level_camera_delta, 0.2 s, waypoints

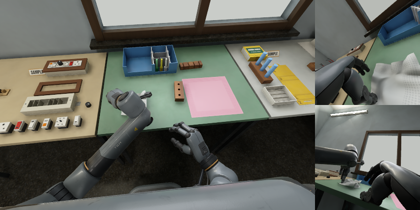R 64 523 217, -67 51 54, -7 -77 64, 30, tips 17 23 124, 26 70 125, 6 70 124, -13 40 67. L -177 557 388, -15 98 15, 68 21 -70, 64, tips 16 -6 123, 27 -87 125, 6 -87 124, -13 -40 66. Base. Camera 1362, 0 82 57, 100 0 0

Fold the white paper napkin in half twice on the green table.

R500500501t500500500i500500500m500500500r500500500 L511502511500523500501t501501501i500500500m500500500r500500500 B500500500
